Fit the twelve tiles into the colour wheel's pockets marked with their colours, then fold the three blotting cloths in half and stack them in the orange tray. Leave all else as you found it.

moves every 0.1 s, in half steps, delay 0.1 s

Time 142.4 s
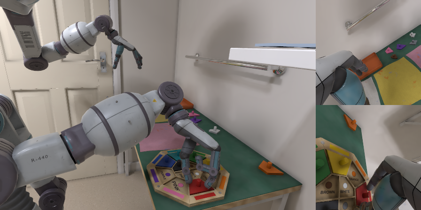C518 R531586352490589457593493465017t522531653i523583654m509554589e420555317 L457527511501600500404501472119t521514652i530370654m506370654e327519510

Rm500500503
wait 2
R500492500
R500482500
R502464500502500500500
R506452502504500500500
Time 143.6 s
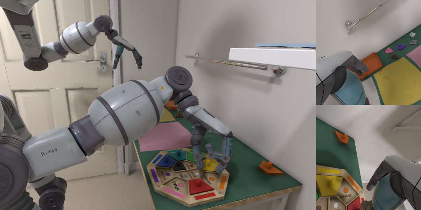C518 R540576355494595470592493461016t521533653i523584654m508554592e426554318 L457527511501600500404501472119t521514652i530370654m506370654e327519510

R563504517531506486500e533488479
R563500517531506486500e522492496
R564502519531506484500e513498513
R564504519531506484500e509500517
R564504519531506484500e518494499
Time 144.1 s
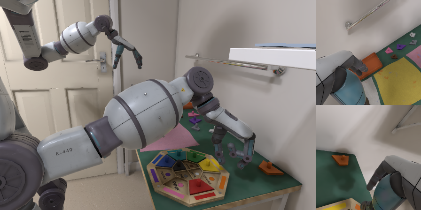C518 R558576361506600496589493454016t521532653i523584654m508554593e435552316 L457527511501600500404501472119t521514652i530370654m506370654e327519510

R566502519531506484500e527488482
R563506517531506486500e523492490
R564506519531506486500e515498509
R564506519531506484500
R566506521529506484500e521492512
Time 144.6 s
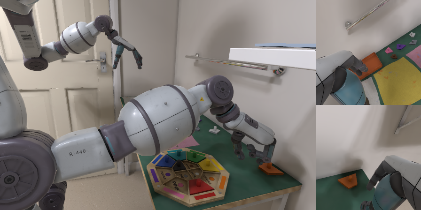C518 R575577367519596523585496448016t521532653i523584654m508554593e441550317 L457527511500600500404501472119t521514652i530370654m506370654e327519510

R566510521523504486500e535484491
R563514517515502491500e544480495
R555518514e541484511
R541512511e531488518
R523508508e519492513
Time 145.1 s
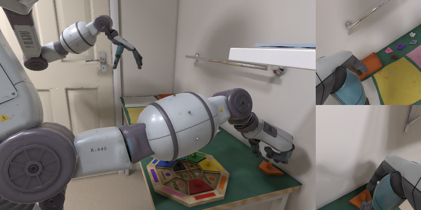C518 R593579373528588538583497445016t521532653i523584654m508554593e450546319 L457527511501600500404501472119t521514652i530370654m506370654e327519510

R508504503e508496505
hold
hold
R500502500
hold
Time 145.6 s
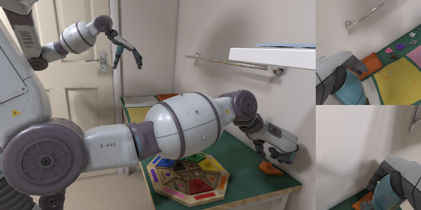C518 R596581374528588538583497445016t521532653i523584654m508554593e453545320 L457527511501600500404501472119t521514652i530370654m506370654e327519510

R500502500
R500506500
R500508500
R500510500
R500510500
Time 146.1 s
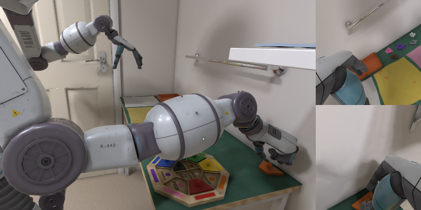C518 R596582374528588538583497445016t521532653i523584654m508554593e452545320 L457527511501600500404501472119t521514652i530370654m506370654e327519510

R500512500
R500510500500502500500
R500510500
R500512500
R502512500
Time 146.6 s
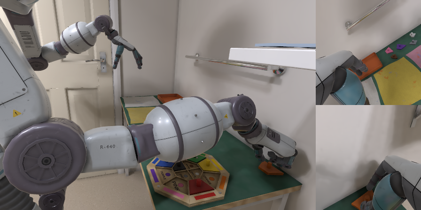C518 R596585374529588538583497444016t521532653i523584654m508554593e452545321 L457527511501600500404501472119t521514652i530370654m506370654e327519510

R502510500
R500508500
R500508500
R500508500
hold
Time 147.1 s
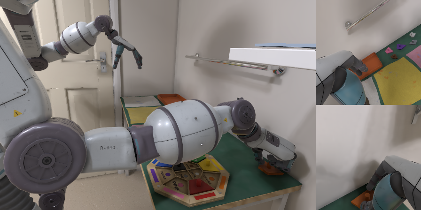C518 R596587374529588538583497444017t521532653i523584654m508554593e452545322 L457527511501600500404501472119t521514652i530370654m506370654e327519510

hold
Rt500501500
Rt500504500i500496500
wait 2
Rt499503500i500496500
Rt499503500
Rt499503500i500496500
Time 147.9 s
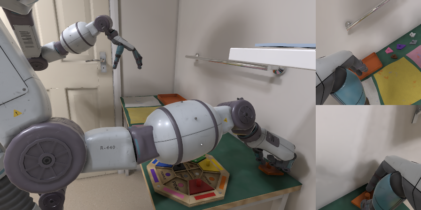C518 R596587374528588538583497444011t522536653i523580655m508554593e452545322 L457527511501600500404501472119t521514652i530370654m506370654e327519510

Rt499504500i500496500
Rt499504500i500496500
Rt499504500i500496500
Rt499504500i500496500
Rt499504500i500496500
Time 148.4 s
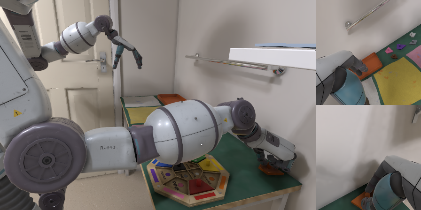C518 R596587374528588538583497444003t522540653i524574655m508554593e452545322 L457527511501600500404501472119t521514652i530370654m506370654e327519510

Rt499500500
Rt500504499i501496499
Rt500509497i501492497m500500496
Rt500512496i502489496
Rm500500496
Rt500512497m500500496
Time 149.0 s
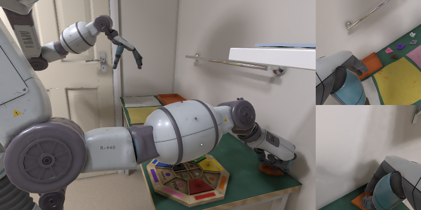C518 R596587374528588538583497444000t522543653i524571655m508554589e452545322 L457527511501600500404501472119t521514652i530370654m506370654e327519510

Rm500500496
Rm500500496
Ri502489496m500500496
hold
Rm500500496
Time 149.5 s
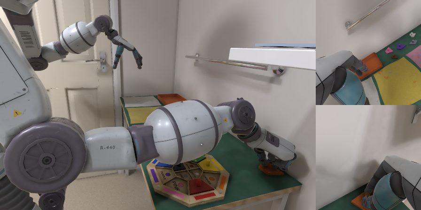C518 R596587374529588538583497444000t522543653i525571655m508554583e452545322 L457527511501600500404501472119t521514652i530370654m506370654e327519510

hold
hold
R500494500m500501498
R500484500
R500464500t501509497i501491497
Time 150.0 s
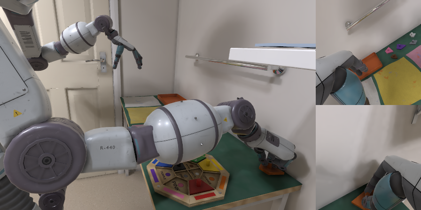C518 R596587374528588538583497444000t521543653i525571655m509555579e452545322 L457527511501600500404501472119t521514652i530370654m506370654e327519510

R496450498500502498500t501506498i500494498
R473454494500512498500t501505499i500496499m500500501e480510498
R449470490500522498500t502505499m500500502e463516489
R433486487500528496500t502507498i501494498e453520484
R429492483500532496500t502508498i501492498e452516480
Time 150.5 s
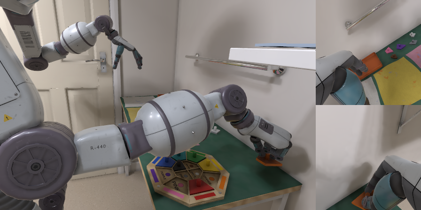C518 R589577372534588534576495436000t522543653i524572655m509555580e448547320 L457527511501600500404501472119t521514652i530370654m506370654e327519510

R427502484500534496500i501491497m500500499e454516481
R429500485500532496500t502510497i502490497e453516494
R427504486500532496500t502511497i502489497e459514491
R427500488500534496500i502489496e462512495
R427502484498534496500e462510499
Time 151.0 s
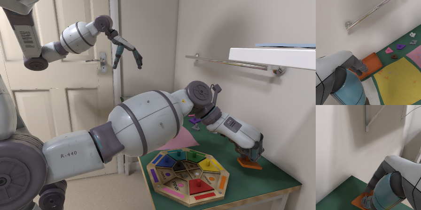C518 R570576367547585523554493416000t522543653i525571655m509555579e435552316 L457527511501600500404501472119t521514652i530370654m506370654e327519510

R427502486498532498500e469506494
R427502486500532498500t502512497e470508498
R429502485500534496500e474506498
R427504486500534496500e478504498
R433500485500532496500e476506506
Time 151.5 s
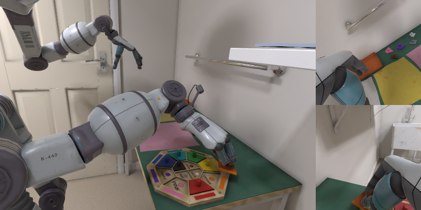C518 R551576362555583507526491404000t522543653i525571655m509555579e426554315 L457527511501600500404501472119t521514652i530370654m506370654e327519510

R445520488500526500500e471508516
R463532493498518500500
R484528497
R492526499500504500500t502508498i501493498m500500499
R500514500500502500500t501504499i500496499
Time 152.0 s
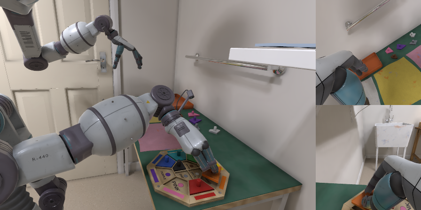C518 R541581359557582498510491401000t522543653i525571655m509555579e419555317 L457527511501600500404501472119t521514652i530370654m506370654e327519510

Rm500500501
Rm500500502
Rt502505499
hold
R500500500502498498500
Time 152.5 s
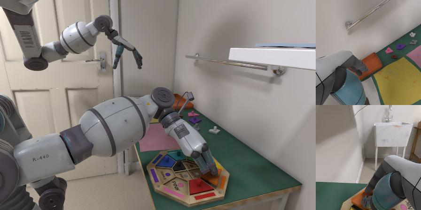C518 R541582359557582497509491401001t522543654i524572655m509555580e419555317 L457527511501600500404501472119t521514652i530370654m506370654e327519510

R498502502504498498500
R498504502504498496500
R500502502504500496500
R500504500
R500506500
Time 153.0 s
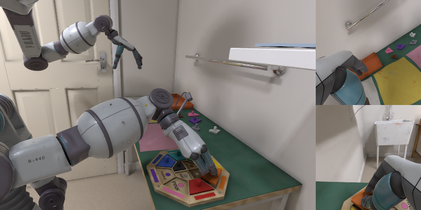C518 R541583360559581500510493401001t523543654i524572655m509555580e418556316 L457527511501600500404501472119t521514652i530370654m506370654e327519510

R500510500
R500508500
R496504502
R494502502t500505498m500500501
R494502502
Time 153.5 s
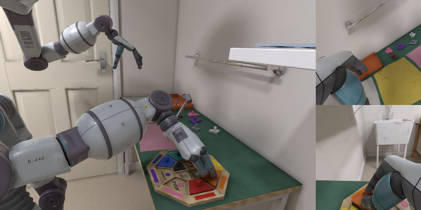C518 R541584360559581500510493401000t523543654i524572655m509555580e417556317 L457527511501600500404501472119t521514652i530370654m506370654e327519510

R494502502
R498502502502498504500
R502502500505498508500i501494498
R504504500507500510500t500506499i501492498m500500499
R504504500507500510500t500507498i501491497
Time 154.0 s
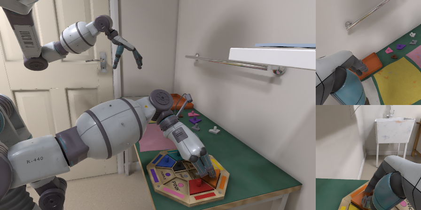C518 R540585360556583502511495401000t523543653i524572655m509555581e417556317 L457527511501600500404501472119t521514652i530370654m506370654e327519510

R504504500505500510500t501508498i502490497m500500498
R504504500505500510500t501509497i502488496
Rt501510497i502488496
hold
hold
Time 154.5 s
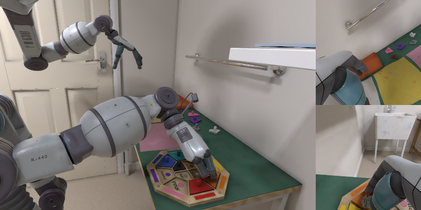C518 R541586360551586505511500401000t523544653i524572655m509555579e418556319 L457527511501600500404501472119t521514652i530370654m506370654e327519510

R500500500
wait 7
Rt500510497m500500499
Rt500505499i501494499
Rt500499500i500501500m500500501
Rm500500501
Rt500499500
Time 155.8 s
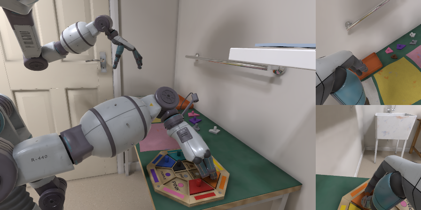C518 R541586360551586505511500401001t523543653i524572655m509555579e418556318 L457527511501600500404501472119t521514652i530370654m506370654e327519510

Ri500501500
Rt500499500i500501500
Rt500494500i499506500m500500501
Rt499491500i498510499m500501504
Rt499493500i499507500m500498508
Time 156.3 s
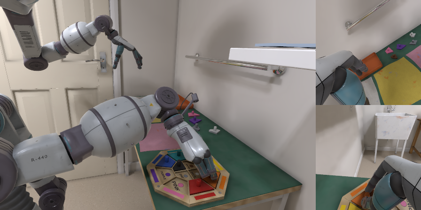C518 R541586360551586506511500401005t523540653i524575655m509556580e418556318 L457527511501600500404501472119t521514652i530370654m506370654e327519510

Rm500499505
Rm500500503
Rm500500503
Rm500500503
Rm500500503
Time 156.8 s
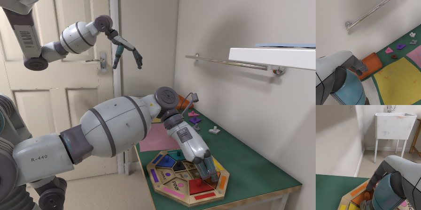C518 R541586360551586506511500401015t522534653i523582655m509554588e418556318 L457527511501600500404501472119t521514652i530370654m506370654e327519510

Rm500500503
hold
Rm500500503
Li499500500m500502500
Li497500500m500524498
Li494500500m500554482
Li493500499m502567454
Lm503548449
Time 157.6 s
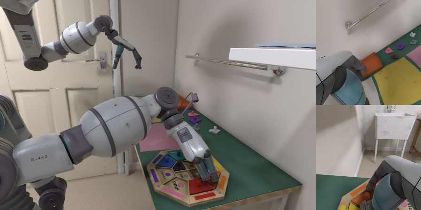C518 R541586360551586506511500401015t522533653i523582655m509554593e418556318 L457527511501600500404501472109t521514652i527370653m506397651e327519510

Lm502521463
hold
Lm500502492
Li499501500m500500494
R500496500 L504502498t500497501i499504500
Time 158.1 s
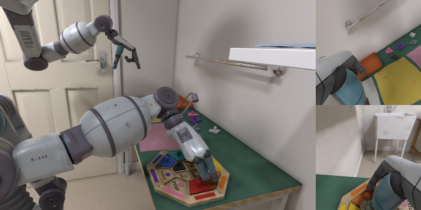C518 R541586360551586506511500401015t522533653i523582655m509554593e418556318 L457527511501600500404501472083t521514652i522374654m508446597e327519510

R500488500 L508504493t500493501i500507500
R500474500 L519510489t500490501i500507499
R500458500 L529516480t500489501i500507499
R496450496498494502500 L540524473t500490500i500507499
R485450489496486504500e503496466 L546528468t500490500i500508500
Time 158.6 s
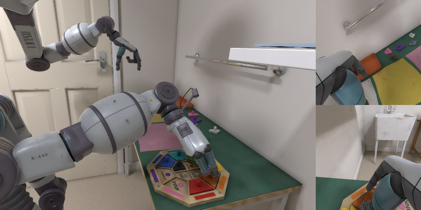C518 R541580360551586506511500401015t522533653i523582655m509554593e419556319 L461529509500600500404501472067t522503653i521386655m508445593e331520511

R477464482494480504500 L550528466500500498500t500489500i500510500
R472482476492474505500 L549528464t500489500i500511500
R470492476492470507500 L549526464t500489500i500511500
R468496474492470507500 L550530466t500490500i500511500
R468494476492470505500e480480421 L550528466t500490500i501511500
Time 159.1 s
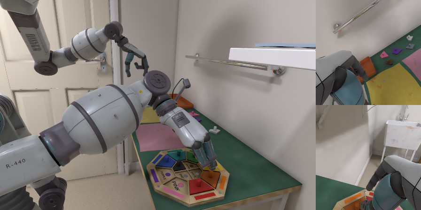C518 R534572356545589510530495405015t522533653i523582655m509554593e416554305 L474536500501600500404501472043t522487653i522401655m508445593e343526510

R468494476492472507500e482476419 L550530466500500498500t500491500i501511500
R468494476492472507500e482474423 L549528464t500490500i501505500
R468494476492470507500 L549528464t500491500i500504500
R468498476492470507500 L549530464t500495499i500507499m500500499
R470494476492470505500 L550528466502500498500t500501500i500502500m501500500
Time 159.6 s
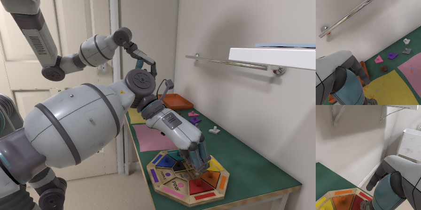C518 R526571350537592514555490417015t522533653i523582655m509554593e411548285 L487544490501600500404501472023t521472654i523413655m508445593e356533505

R468494476492470507500 L550530466t500499500
R468494476492472507500 L550530466500500498500t500495499i500503499
R470494476492472507500e494454422 L549528464t501487497i502511497m500500496
R470494476492470507500e498446420 L549528464500500498500t500499500i500499500m499500500
R468494474492470507500e498442420 L550528466
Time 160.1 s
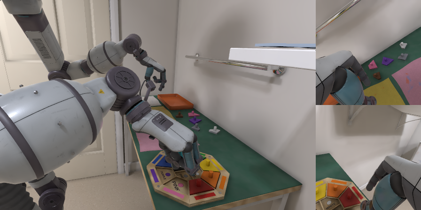C518 R517569344528595515575488435015t522533653i523582655m509554593e407538265 L501551481502600501404502472013t522466652i523421653m509446592e369539497

R470494476492472505500e498442426 L550528466
R468496476492472507500 L549530464500500498500i499497501m500500501
R470492478492470507500 L550528466
R468494476492470507500 L550528466
R468496476492470507500 L549530464
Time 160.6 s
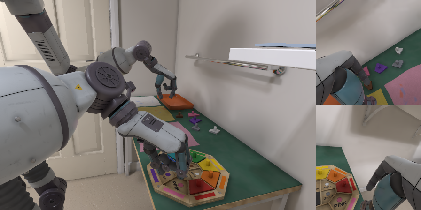C518 R508568338519597514590488459015t522533653i523582655m509554593e408522246 L514559472503600501404503472018t521469653i523415655m508446593e381543489

R470494476492472507500 L550528466502500498500
R470494478492472507500 L550530466
R468494478492470507500e522408440 L550528466
R468496476492470507500e528402444 L550528466500500498500
R470494476492472507500 L552528466
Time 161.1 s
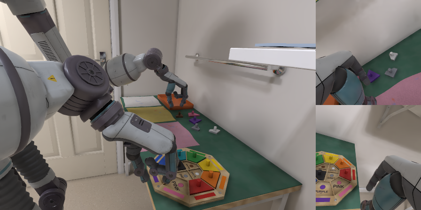C518 R500567332511599510599491486015t522533653i523582655m509554593e410501230 L528567463503600501404504472018t521469653i522415655m508446593e392545480

R468496476492472507500 L550534466500500498500
R470492478492470507500 L550530470
R468494478492470507500 L550532474
R472494480492474507500 L549532480
R475496482494476506500 L545528483
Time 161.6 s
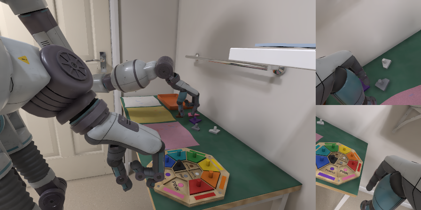C518 R491565326504600504599496513015t522533653i523582655m509554593e419475219 L541575454504600502404504472018t521469653i522415655m508446593e403546472

R481496485496482504500 L533522485
R485498491496488504500 L521514490
R492498495498494502500 L512508497
hold
hold
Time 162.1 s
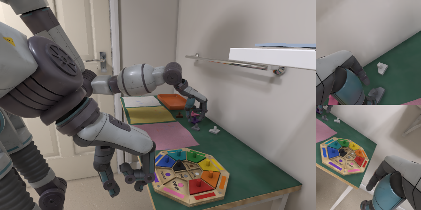C518 R486564323500600500596500528015t522533653i523582655m509554593e428458216 L549580451504600502404505472018t521469653i522415655m508446593e410545468

hold
hold
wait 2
L502500498
L504500498
L508502497
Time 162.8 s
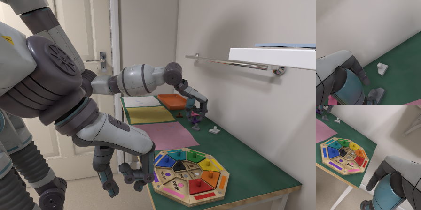C518 R486564323500600500596500528015t522533653i523582655m509554593e428458216 L550580451505600502404505472018t521469653i522415655m508446593e410545468

L508506499
L504510500
L502510500
L500510500
L500510500
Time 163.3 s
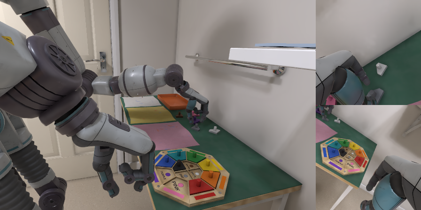C518 R486564323500600500596500528015t522533653i523582655m509554593e428458216 L551582451505600502404505472018t521469653i522415655m508446593e411545467

L500512500
L500512500
L498512500
L498512500
L500508500
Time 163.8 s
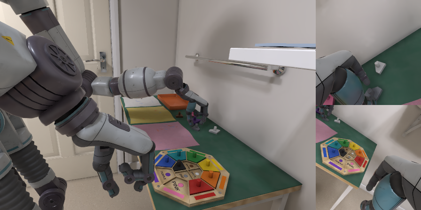C518 R486564323500600500596500528015t522533653i523582655m509554593e428458216 L551585451505600502404505472018t521469653i522415655m508446593e410546466

L500506500
hold
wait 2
Lt500498500i500503500
Lt500495500i501506500
Lt500495500i501506500
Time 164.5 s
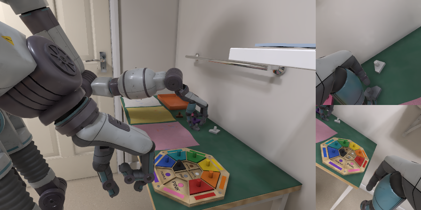C518 R486564323500600500596500528015t522533653i523582655m509554593e428458216 L551586451505600502404505472018t521468653i523416655m508446593e410546466

Lt500496500i501506500
Lt500496500i501506500
Lt500496500i501506500
Lt500496500i501506500
Lt499496500i500506500
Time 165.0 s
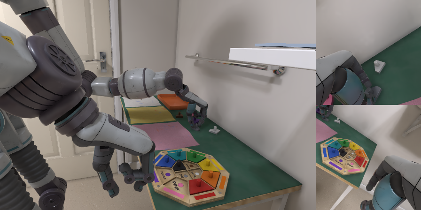C518 R486564323500600500596500528015t522533653i523582655m509554593e428458216 L551586451505600502404505472006t522462653i524425655m508446593e410546466

Lt499496500i500506500
Lt499500500i500502500
Lt501496499i501505498m500500499
Lt502491497i502509496m500501496
Lt502488496i502512495
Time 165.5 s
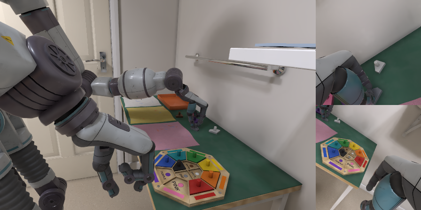C518 R486564322500600500596500528015t522533653i523582655m509554593e428458216 L551586451505600502404505472002t521460653i524430656m508446593e410546466

Lm500500496
Lt501489497m500500496
Lm500500496
Li502511497m500500496
hold
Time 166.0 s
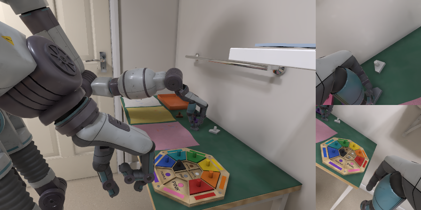C518 R486564323500600500596500528015t522533653i523582655m509554593e428458216 L551586451505600502404505472000t521458653i525431655m508446586e410546466

Lm500500496
hold
Lt502489497m500500496
hold
Lm500499498
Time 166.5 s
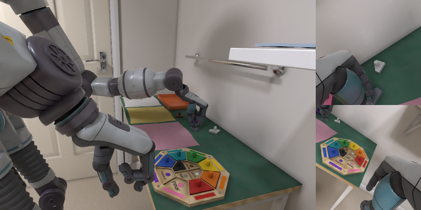C518 R486564323500600500596500528015t522533653i523582655m509554593e428458216 L551586451505600502404505472000t521458653i525431655m509446581e410546466

L500498500
L500490500
L500480500
L502462500
L500452496500502500500
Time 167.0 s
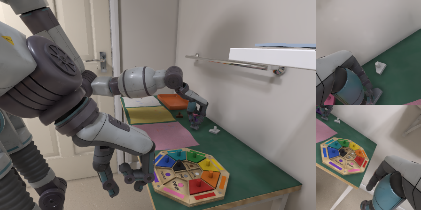C518 R486564323500600500596500528015t522533653i523582655m509554593e428458216 L551583451505600502404505472000t521458653i525431655m509445579e410546466

L494456478498514500500
L487474461498526500500
L484488453498532498500
L484496451498532498500
L484500449498534500500
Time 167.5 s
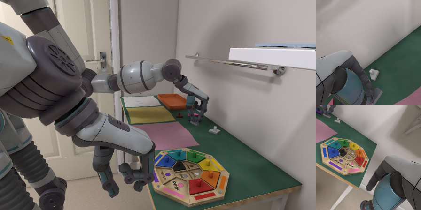C518 R486564322500600500596500528015t522533653i523582655m509554593e428458216 L548575443506600500401506490000t521458653i525431655m509445579e410545470

L486500449496534500500
L486498449496534500500t503488497m500499500
L484498449496534498500
L484498449496534498500
L484500449496534500500
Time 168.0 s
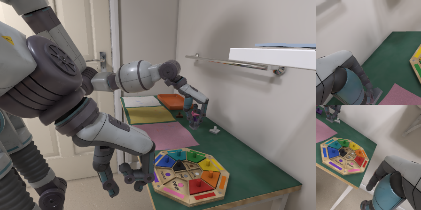C518 R486564323500600500596500528015t522533653i523582655m509554593e428458216 L544575429506600497402507521000t521458653i525431655m509444579e409543475

L484500449498534500500
L484502449498534500500
L486500449496534500500
L486498449496534498500
L486500449496534498500
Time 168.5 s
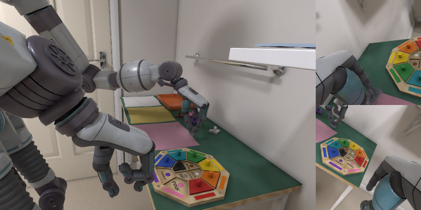C518 R486564322500600500596500528015t522533653i523582655m509554593e428458216 L540575415505600494413507550000t521458653i525431655m509444579e412540478

L484500449496534500500
L486498449496534500500
L486500449496534500500
L486498449496534500500
L484500447498534500500
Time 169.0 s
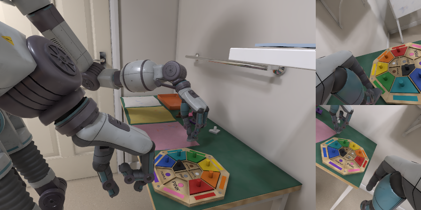C518 R486564323500600500596500528015t522533653i523582655m509554593e428458216 L536575402503600491433509574000t521458653i525431655m509444579e417538479

L484500449498534500500
L486498449498534500500
L486498449496534500500
L486498449496534500500
L484500451498534500500
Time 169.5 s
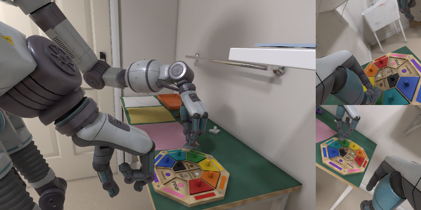C518 R486564323500600500596500528015t522533653i523582655m509554593e428458216 L531574388501599488459511591000t521458653i525431655m509444579e425535476

L486498449498534500500
L486500447498532500500
L486500449498532500500
L484498449498534500500
L484498449498534500500
